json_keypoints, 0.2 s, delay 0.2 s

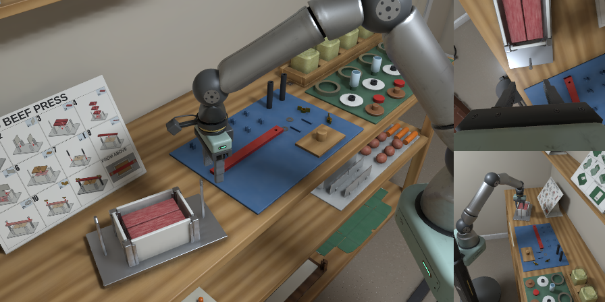R 580 -138 173, 1 0 -100, 31 -95 0, 56. Base. Camera 624 676 892, -7 -77 -63, -99 10 -1
{"arm": {"points": [578.8, -138.5, 293.4, 567.9, -102.2, 173.4, 591.5, -174.4, 173.4]}, "base": [0.0, 0.0, 0.000]}

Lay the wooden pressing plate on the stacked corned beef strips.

{"arm": {"points": [501.8, -201.3, 282.4, 491.5, -164.5, 162.4, 512.9, -237.4, 162.3]}}
